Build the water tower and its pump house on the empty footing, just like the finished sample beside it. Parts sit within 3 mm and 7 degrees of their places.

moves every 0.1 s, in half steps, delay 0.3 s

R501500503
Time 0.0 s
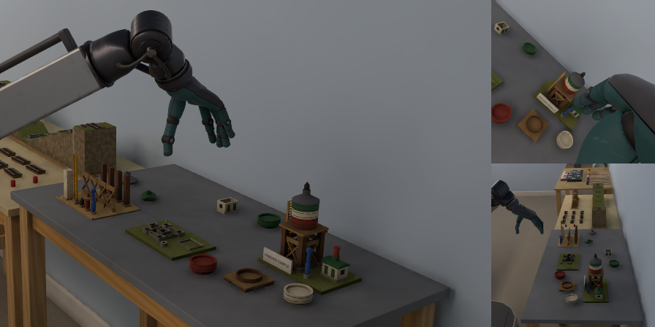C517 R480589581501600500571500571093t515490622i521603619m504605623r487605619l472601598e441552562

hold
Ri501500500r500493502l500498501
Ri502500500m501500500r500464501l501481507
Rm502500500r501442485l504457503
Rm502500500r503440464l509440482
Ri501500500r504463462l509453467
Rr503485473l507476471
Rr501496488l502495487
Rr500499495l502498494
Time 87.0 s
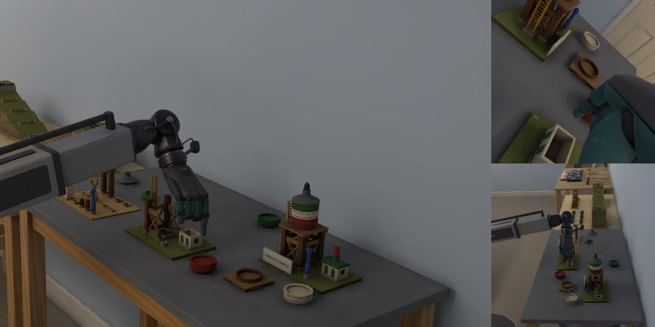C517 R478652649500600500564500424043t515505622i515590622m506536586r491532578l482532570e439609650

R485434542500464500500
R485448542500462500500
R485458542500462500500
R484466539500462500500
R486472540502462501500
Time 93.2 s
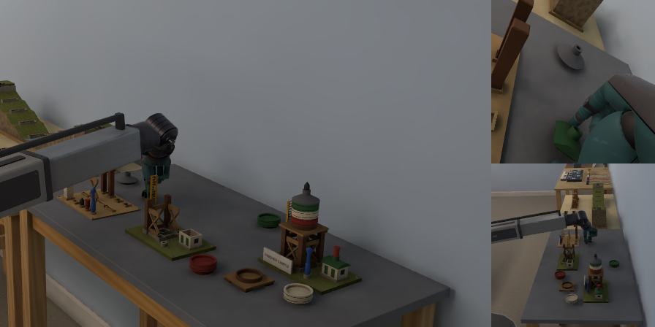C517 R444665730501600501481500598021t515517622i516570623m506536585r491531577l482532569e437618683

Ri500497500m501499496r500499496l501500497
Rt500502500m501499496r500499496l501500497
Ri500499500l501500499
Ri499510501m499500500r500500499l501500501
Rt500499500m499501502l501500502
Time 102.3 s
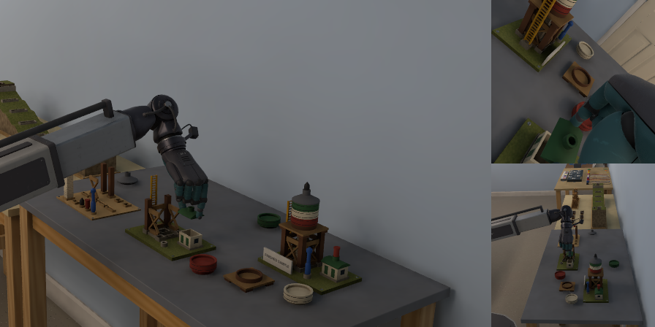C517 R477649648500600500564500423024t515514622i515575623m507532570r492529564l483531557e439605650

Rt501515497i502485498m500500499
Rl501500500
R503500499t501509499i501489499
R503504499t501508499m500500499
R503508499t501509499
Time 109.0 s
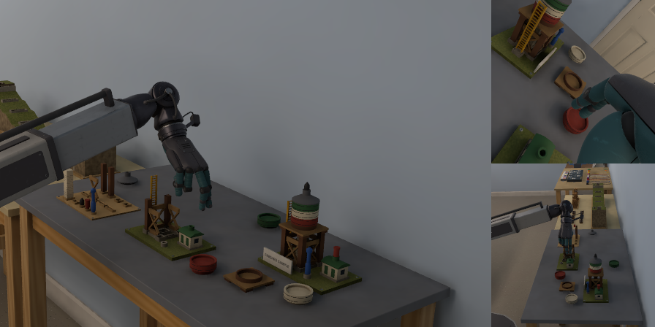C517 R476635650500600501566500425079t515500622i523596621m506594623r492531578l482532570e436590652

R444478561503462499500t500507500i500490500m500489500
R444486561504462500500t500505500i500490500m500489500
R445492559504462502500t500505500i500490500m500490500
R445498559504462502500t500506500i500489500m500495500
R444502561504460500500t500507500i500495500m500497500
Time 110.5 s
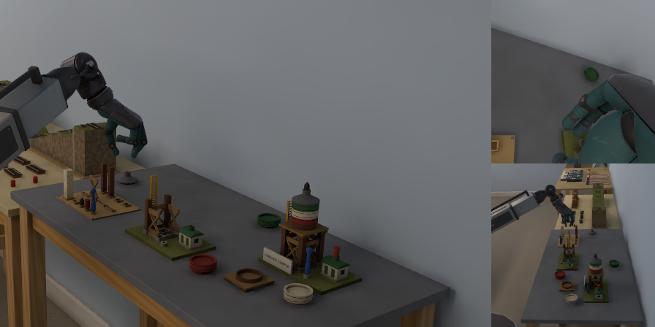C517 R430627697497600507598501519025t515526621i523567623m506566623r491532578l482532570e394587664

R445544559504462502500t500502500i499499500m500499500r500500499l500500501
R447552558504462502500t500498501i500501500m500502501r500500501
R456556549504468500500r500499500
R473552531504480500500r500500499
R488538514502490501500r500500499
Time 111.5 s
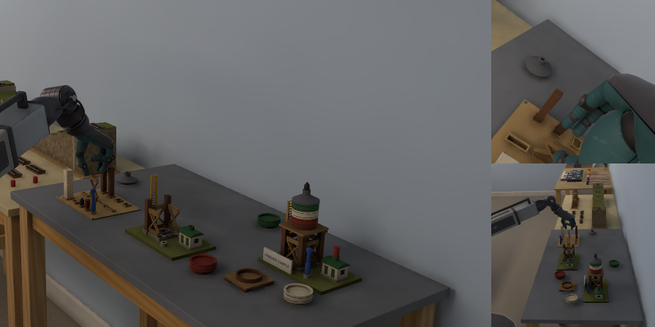C517 R409647719494599509577499563025t515527622i524567623m506568623r491531578l482532570e384604671

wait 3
R504506497t500504500i500498500m500496500
R504514497t500505500i500496500m500494500
R502518496t500505500m500494500
R502518496t500505500i500496500m500494500
R503514499t500504500i500496500m500494500
R503510499t500504500i500496500m500494500
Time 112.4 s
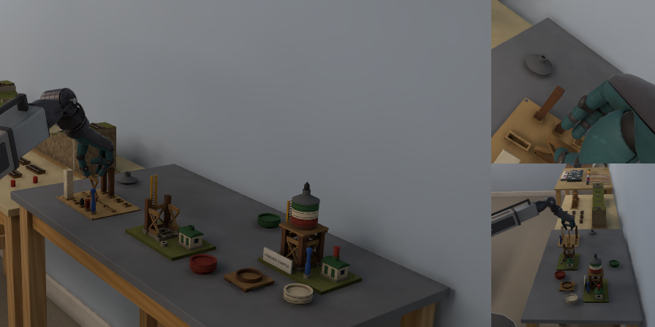C517 R409649719494599509578499563016t515532622i524564623m506562623r491531578l482532570e384606671

Rt500504500i500496499m500494500
Rt500504500i500496499m500494500
Ri500497499m500499499
Rt500500499i500501500
hold
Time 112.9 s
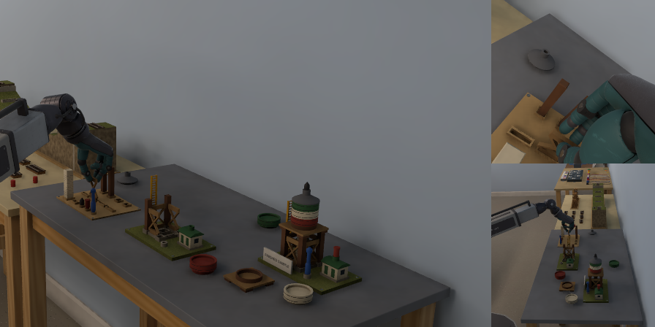C517 R409651719494599509578499563004t515537622i524558622m506554624r491531578l482532570e384607671

Ri500503501
hold
hold
Ri500497499
Ri500496499
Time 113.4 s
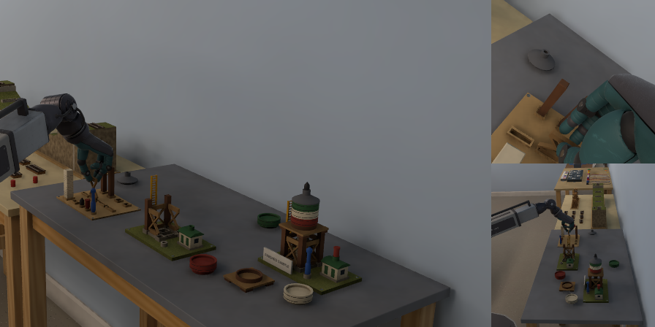C517 R409651719494599509578499563006t515536622i524560622m506555623r491531578l482532570e384607671

Ri500498499
Ri500502500
Ri500503501
Ri500503501
hold
Ri500498499
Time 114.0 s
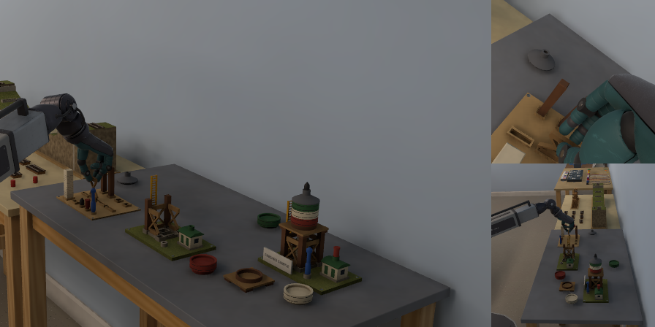C517 R409651719494599509578499563006t515536622i524559622m506555623r491531578l482532570e384607671

Ri500496499
Ri500498500
Ri500502500
Ri500502500
Ri500497499
Ri500499500
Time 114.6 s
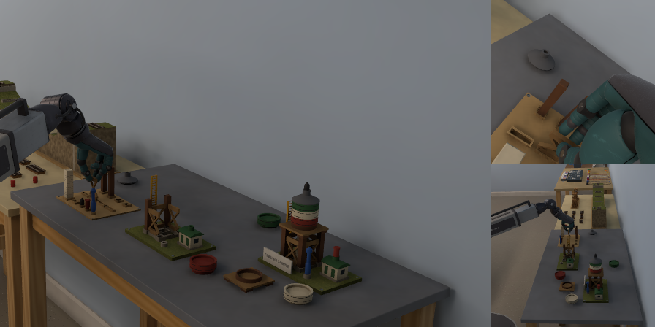C517 R409651719494599509578499563005t515536622i524558622m506555623r491531578l482532570e384607671

Ri500502500
hold
Ri500498499
Ri500496499
Ri500499500
Ri500503501
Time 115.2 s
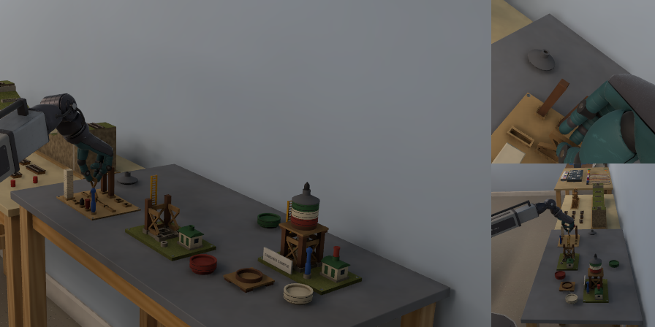C517 R409651719494599509578499563005t515536622i524558622m506555623r491531578l482532570e384607671

Ri500501500
Ri500496499
Ri500497499
Ri500502500
Ri500501500
Ri500503501
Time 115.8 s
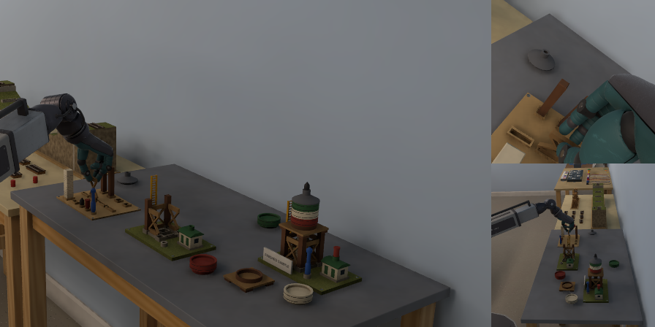C517 R409651719494599509578499563004t515536622i524556621m506555623r491531578l482532570e384607671

Ri500503501
Ri500502500
Ri500498499
Ri500499500
Ri500501500
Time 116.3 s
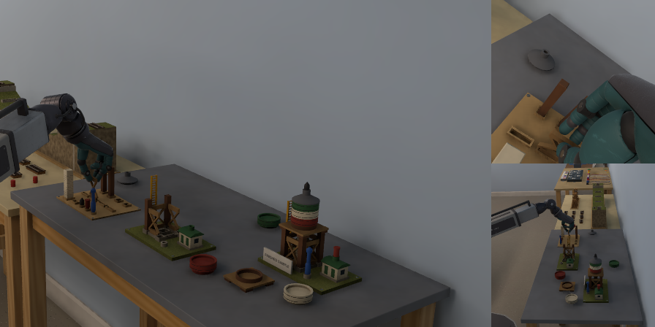C517 R409651719494599509578499563006t515536622i524559622m506555623r491531578l482532570e384607671

hold
Ri500499500
Ri500496499
Ri500495499
Ri500496499
Ri500496499
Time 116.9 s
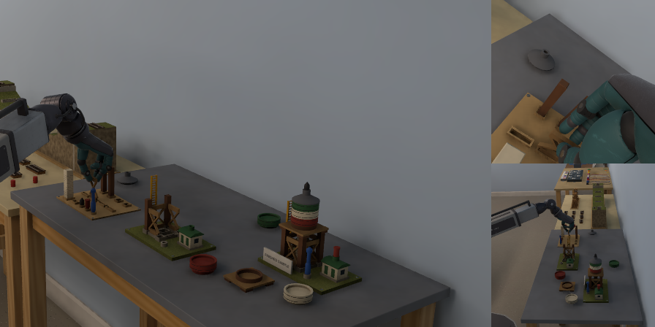C517 R409651719494599509578499563006t515536622i524559622m506555623r491531578l482532570e384607671

Ri500499500
R502500501i500501500
R502502501499500502500t500499500i500502501m500501500
Ri500502501
R503500499i500502501m500502500
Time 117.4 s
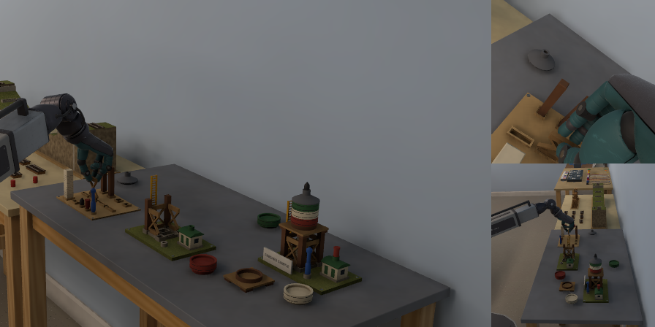C517 R409651719494599509578499563004t515536622i524554621m506555623r491531578l482532570e384607671

Rt500497500i500506501m500506500
Rt500496500i500507501m500507500
Rt500497500
Rt500499500
Rt500503500i500497499m500498500
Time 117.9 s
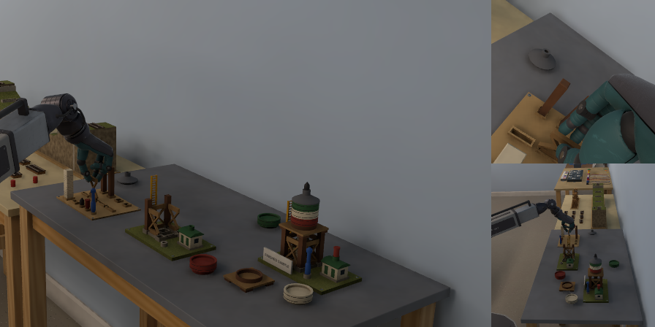C517 R409651719494599508578500563011t515534622i524559622m506559623r491531578l482532570e384607671

Rt500506500i500494499m500495500
Ri500496499
Rt500504500i500499500m500495500
Rt500504500i500498500m500495500
Rt500504500i500495499m500495500
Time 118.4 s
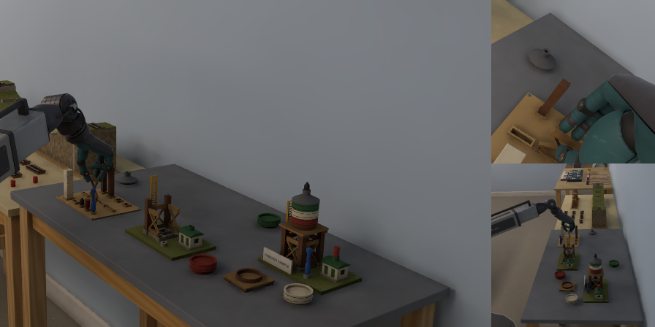C517 R409651719494599508578500563008t515535622i524559622m506559623r491531578l482532570e384607671

Rt500499500m500500499
Rt500502499i499499500m500498499
Rt501508497i499499500m500497499r500499498l501500499
Rt501512496i499498499m499495498r500499496l502499496
Rt501510496i499497499
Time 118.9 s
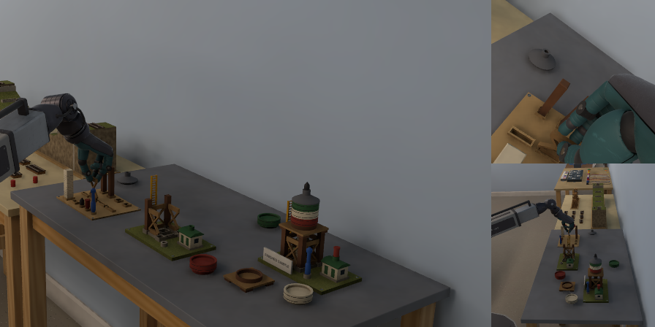C517 R409651719494599508578500563003t515537623i524555621m506555623r491531578l482532570e384607671

Rt501509497i499496499m499494498r500499496l502499496
Rr500499496l502499496
Rt501508497r500499496l501499496
Rr500499496l501499496
Rm500495497r500499496
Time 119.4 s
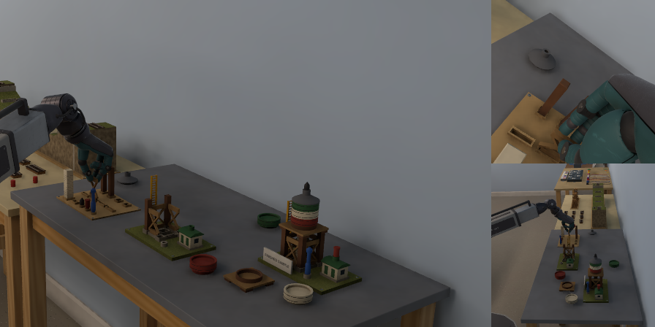C517 R409651719494599508578500563001t515539622i524556621m506555623r492530574l483531565e384607671

Rr500499496l501500498
Rt501509496r500499496
R503498499
R503486499r500500496l500501499
R503470499
R505442496500502500500
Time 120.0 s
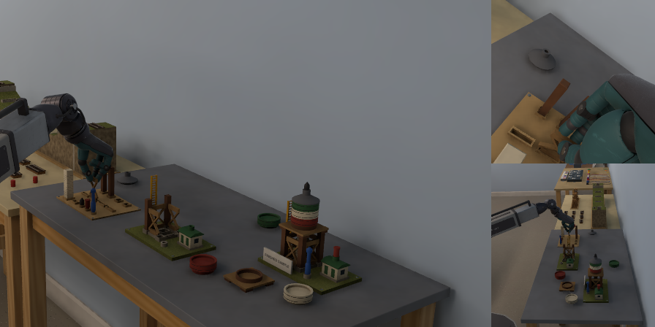C517 R409651719494599508578500563001t515539622i523555621m506555623r492528568l484529559e384607671

R509416491500504500500r500500497l500501499
R517400484500510500500
R524400476500516500500
R531406466500524500500
R539414459500530500500
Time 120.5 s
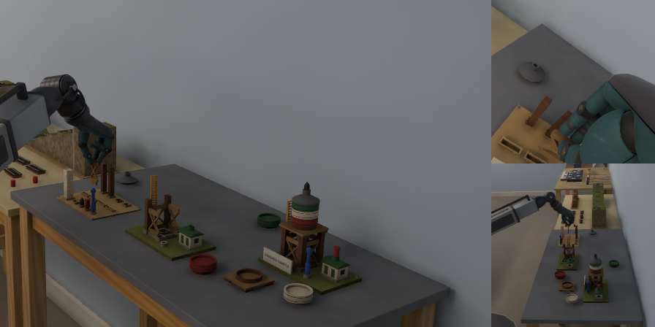C517 R410634717494599509580499560001t515539622i523555621m506554623r492528565l483531557e385593670

R546428454500534500500
R548440451499536502500
R548454451499538502500
R551464450498538499500
R551472450498538499500
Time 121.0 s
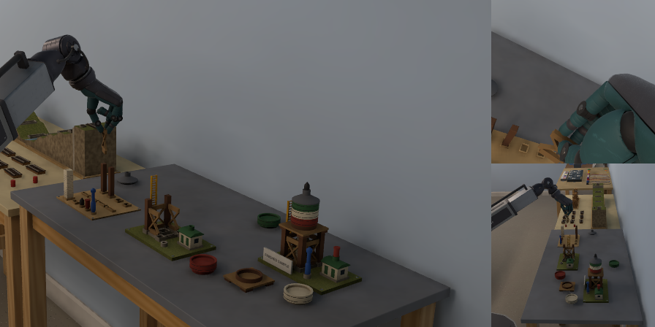C517 R420613706496599511593500537001t515539622i523555621m506554623r492528565l483531557e389575667

R548480451498536499500
R548486451500536500500
R548492451499538502500
R548498451497538501500
R548502451498536499500
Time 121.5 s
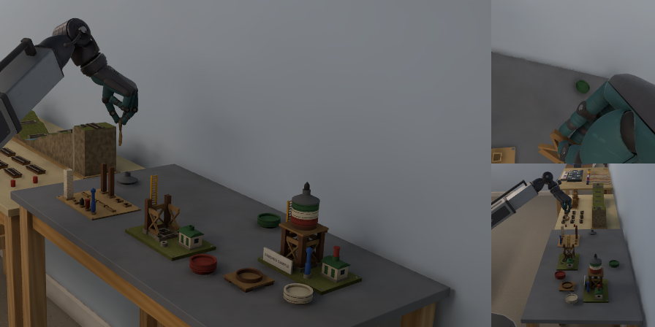C517 R432605693500599512600500504001t515539622i523555621m506554623r492528565l483531557e395569663

R548506451498536499500
R548510451498536499500
R548518451500536500500
R548522451500538500500t500509497m500496498r500501498
R548530451497538501500
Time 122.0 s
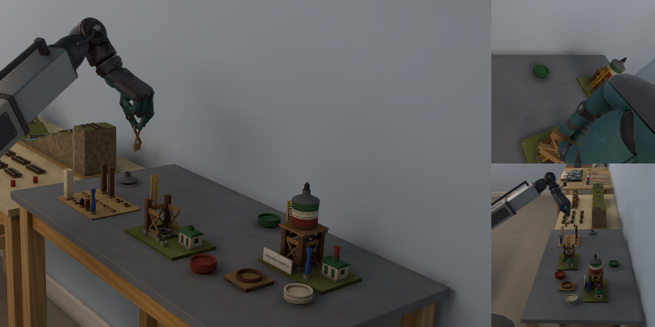C517 R444606680503599511595500470001t515539622i523555621m506554623r492528565l483531557e404569660

R547538452497536501500
R548550451500536500500
R545560452500536500500
R543574457498532499500
R537588463497528501500
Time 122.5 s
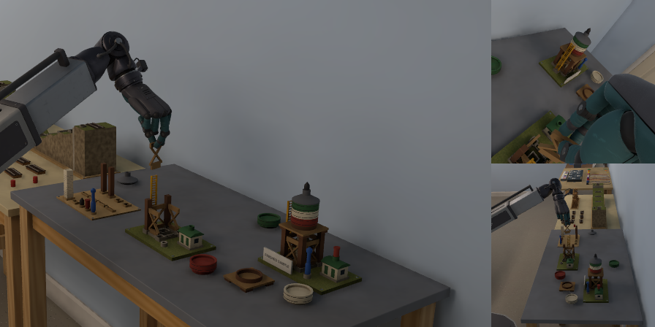C517 R457615667506599509580501440001t515539622i523555621m506555623r492529564l483531556e416576657

R527596474499522502500
R518598482500514500500
R509580491
R502558496500502500500
R501532498
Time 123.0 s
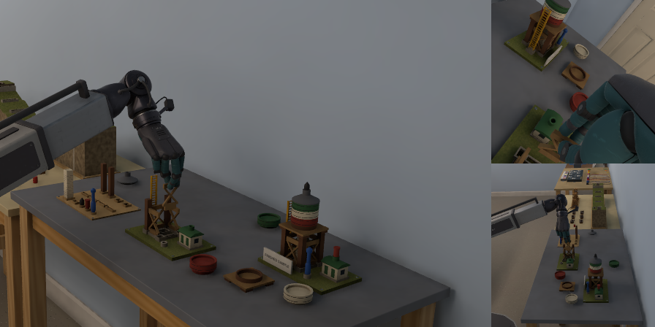C517 R465639658508599507564501423001t515539622i523555621m506555623r492529564l483531556e425596655

hold
R502500501
hold
hold
hold
R499504502500498500500
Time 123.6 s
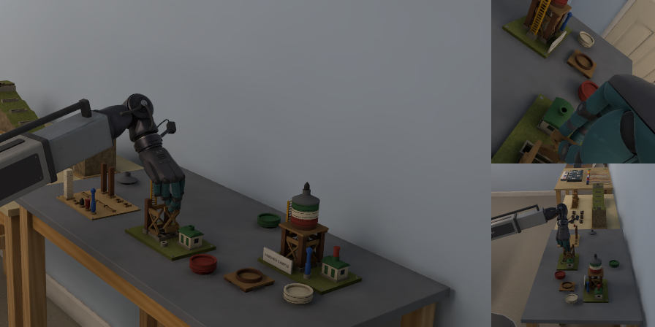C517 R465646658508599507563501423001t515539622i523555621m506555623r492529564l483531556e425603655

R498508504500496500500
R500510504
R502510501
R501510498
R501510498
R502510501
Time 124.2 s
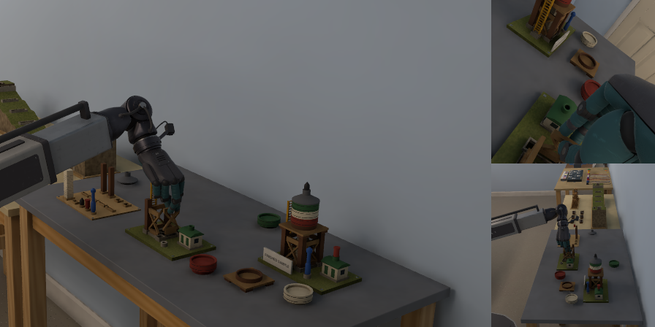C517 R465648658508599507565501424001t515539622i523555621m506555623r492529564l483531556e424604655

R502508501
hold
hold
hold
Rt500504499i500499500m500498499r500500499
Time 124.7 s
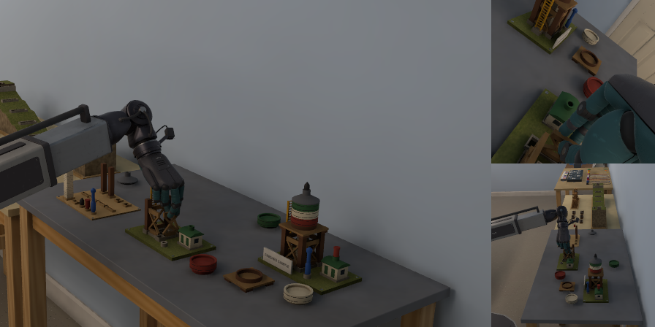C517 R465650658508599507565501424001t515539622i523555621m506555623r492529564l483531556e424606655

Rt499500500i500499500m500499500r500500501
Rt500499500i500501500m500501500r499500500
Rr500500499
Rt500500499i500502501m500501500r500500499
Rt500499500m500502500
Rt500495500i500505501m500505500r500500501
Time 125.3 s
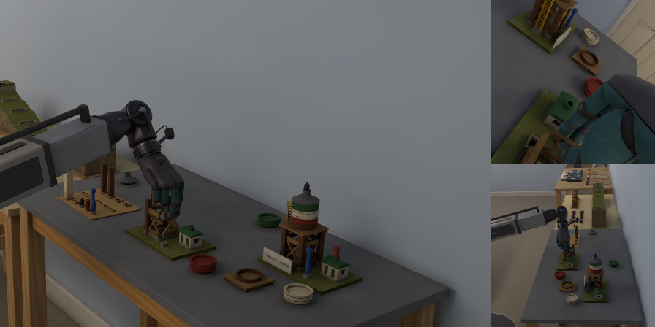C517 R465650658508599507565501424004t515537622i524556621m506556623r492529564l483531557e424606655

Rt500492500i500508501m500509500r500500505l500500502
Rt500494500i500507501r499501510l500500509
Rl499500506
Rr499502507l499501509
Rr499501504l499502507
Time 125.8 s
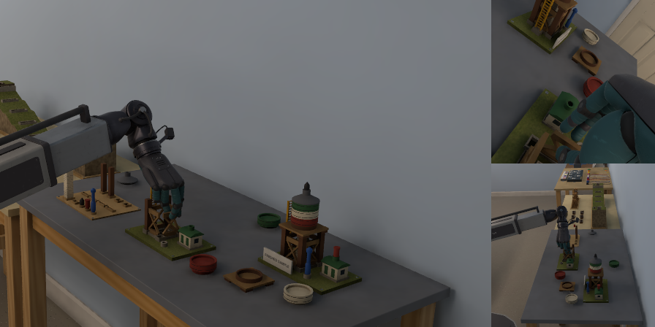C517 R465650658508599507565501424018t514531622i524564623m506564623r492529570l483531560e424606655

Rr500501503
hold
hold
hold
R502490501
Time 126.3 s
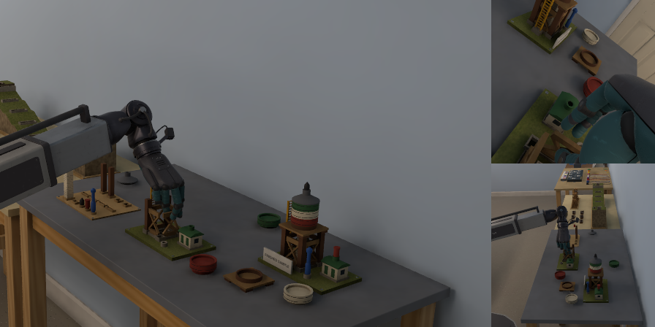C517 R465650658508599507565501424021t514530622i524565623m506566623r491531578l482533569e424606655

R502476501
R503454499
R501440498
R502442501
R502456501
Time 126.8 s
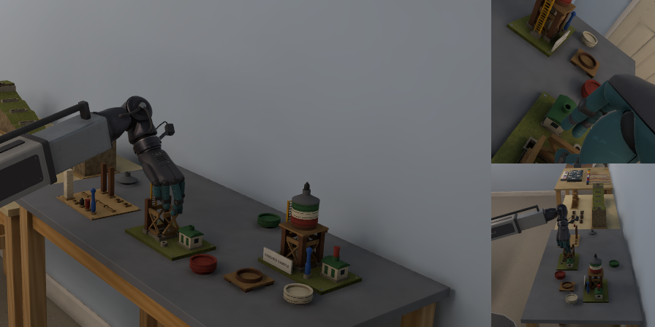C517 R465645658508599507565501424021t514530622i524565623m506566623r492531578l482533570e424602655

R502476501
R501492498
hold
hold
Ri500501500
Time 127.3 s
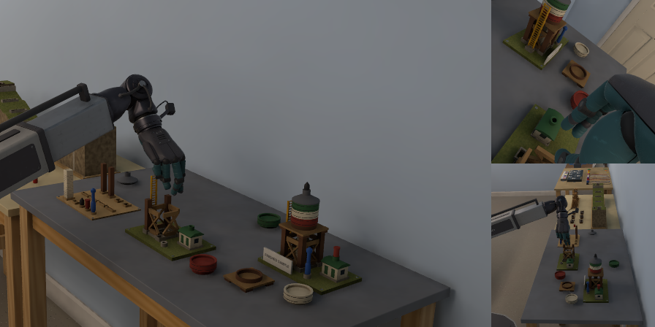C517 R465635658508599508565501424021t514530622i524565623m506566623r492531578l482533570e425593655

Rt501496501i500506500m500497498
Rt500484503i498519500m499488493
R502500501t500471502i497530498m499477479
Rt501470499i495530495m499477471
Rt500476497i494520495m501486475
Ri495509497m501493485
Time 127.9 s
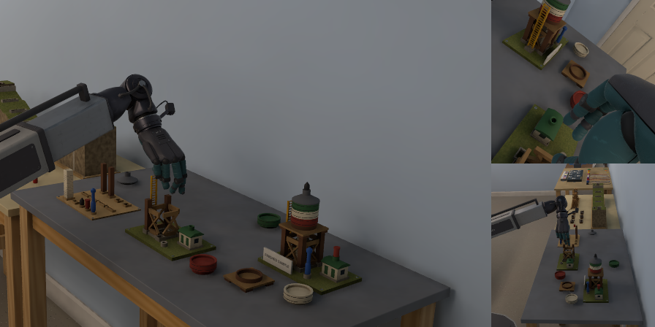C517 R465635658508599507565501424033t515520624i523578624m506557618r492531578l482533570e425593655

Rm501497493
hold
R502498501t501502500i500499500l501500501
R499486502500498500500t501506500i500495501m500500499
R492470507500494500500t500509500i499493502
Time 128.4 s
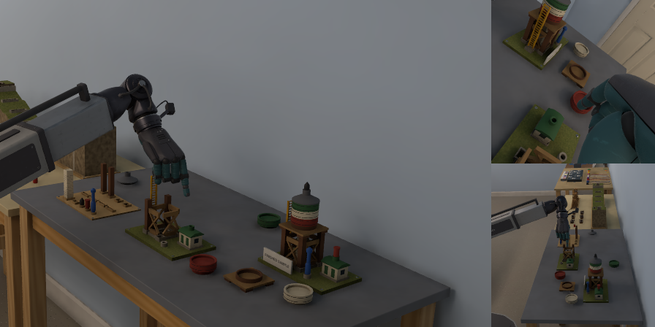C517 R465635658508599507565501424064t514491622i516603619m506537588r492531578l482533570e425593655

R475456523498482499500t500510500i500492502
R457452539498472499500t500511500i500494502
R446460548497466501500t500511500i500494501
R443472549497464501500t500510500i500494501
R442480551497462501500t500508500i500492501
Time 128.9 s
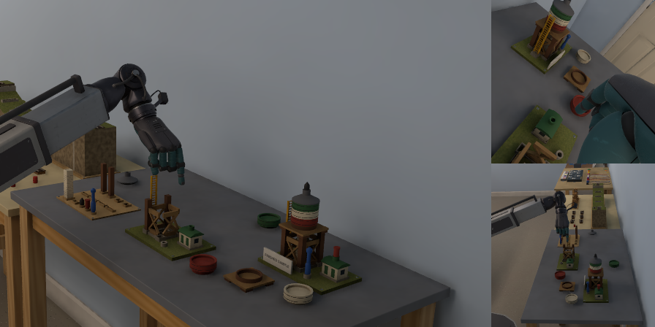C517 R459627663507599507573500432047t515503622i515594621m506536587r492531578l482532570e418587657

R442486551497462501500t500506500i500493501
R442492551497462501500t500504500i500491501
R442494551500462500500t500504500i500491501
R440498550499464502500t500504500i500493500
R440500550497464501500t500505500i500497500
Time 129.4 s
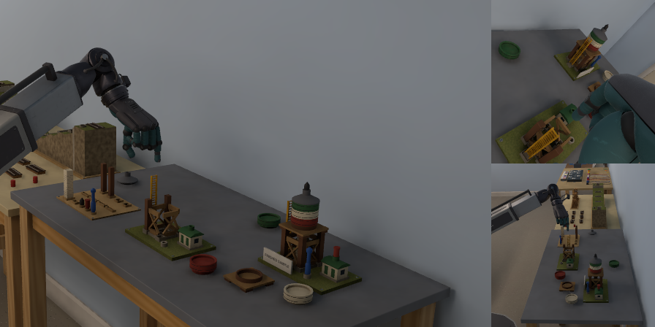C517 R443622677505600506592498461030t515515622i515583623m506536587r492531578l482532570e402583661

R442502551497462501500t500499500
R442506551499462502500t500499500i500498500
R444508552499462502500t500501500
R442510551499462502500t500499500i500499500
R442512551497462501500t500505499i500494499m500499499r500500499l500500499
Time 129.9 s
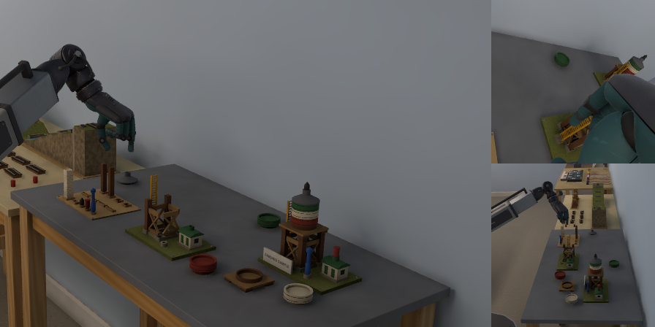C517 R427622690503600505600497494023t515518622i516576623m506536587r492531578l482532570e388583665

R443514549497462501500t500501500i500499500m500499500r499500500l500500501
R442518551499464502500t500503500i500497500
R442522551499464502500t500506499i500494500m500499497r500499497l501499498
R443528549499462502500t499500500i500502500m500501500r500500499l501500500
R442536551499462502500t500498500
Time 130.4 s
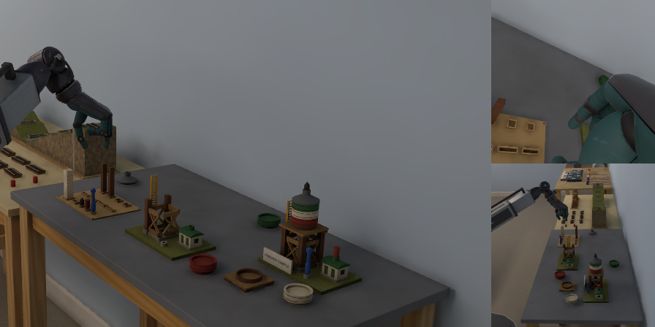C517 R410625704501600503596498529018t515521622i516572623m506536587r491531578l482532570e377586669

R445546550499464502500i499505500l500501502
R450556544497466501500
R466558532500476500500
R483550516502488501500
R495530504
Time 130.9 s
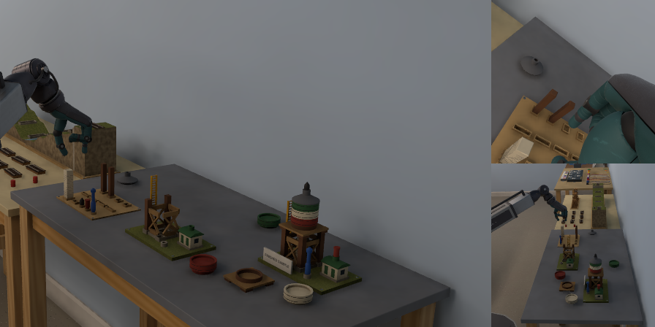C517 R395636717501600500581499559019t515521622i515574623m506537586r491531578l482532570e369594674

hold
R503500499500500500500
hold
R503500499t500502500i500498500
R504506500t500505500i500494500
R504514500499500502500t500508500i501491499
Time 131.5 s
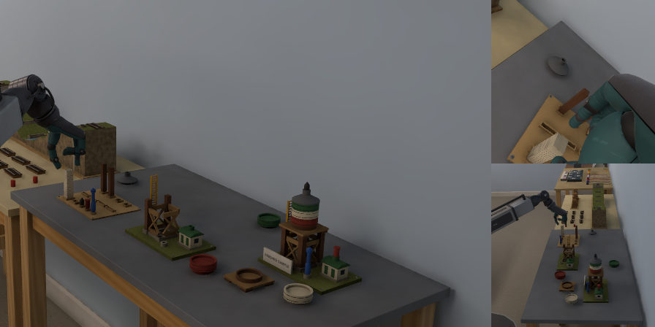C517 R392643719501600501578499563019t515521622i515574623m506537586r491531578l482532570e367600675

R503518499t500510500i501490499
R503516499t500510500i501496499
R502512501t500503500i500498500
R502508501t500503500
Rt500501499i500503500
Rt501507497i501497499m500499498r500499497l501500498
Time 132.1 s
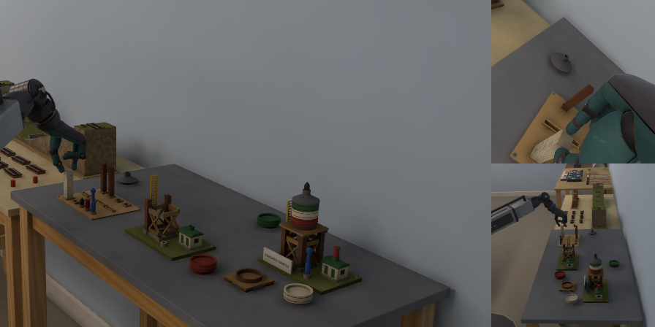C517 R392646719500600500578500563003t515533622i516564622m506537586r491531578l482532570e368603675

Rt501512495i501491498m500498496r500499496l502499496
Rt501513496i501488498m500498496r500499496
R503500499m500498496r500499496l502499496
Ri502488497m500498496r500499496l501499496
Rt501513496i502485497m500499496r500499496l501499496
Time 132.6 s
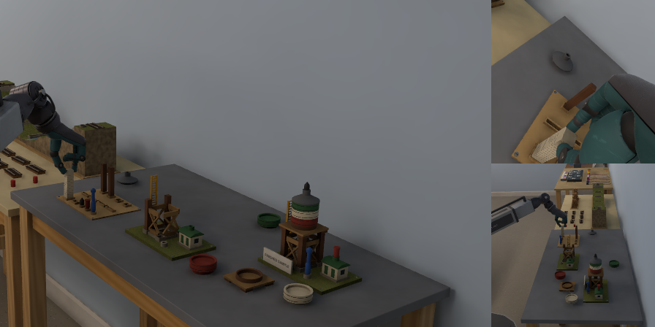C517 R392647720500600500578500563000t516536620i516565622m506535584r491531576l482532567e368603675

Rm500499496r500499496l501500496
Rt501514495m500499496r500499496l501500496
Rm500499496r500499496
R503498499i502487497m500499496r500499496l500500497
R504486500m500499496r500500496
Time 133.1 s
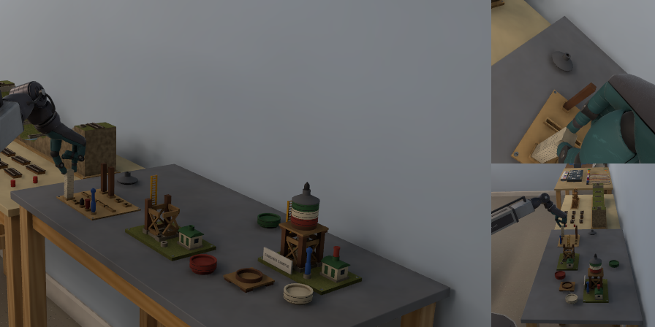C517 R392647720500600500578500563000t515536622i516563622m506533578r491529570l483530561e368603675

R505468498
R514440491i502488497m500500497r500500497
R526420480
R542414468
R554420456
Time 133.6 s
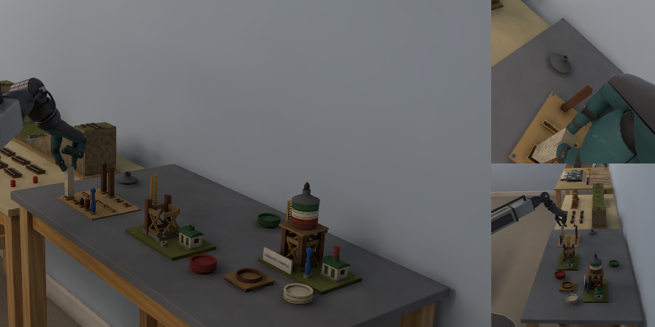C517 R392642719500600500578500563000t515535622i516563622m507532572r492528566l483531557e369598675

R565428448
R570438444
R575444442
R576450440
R581456436
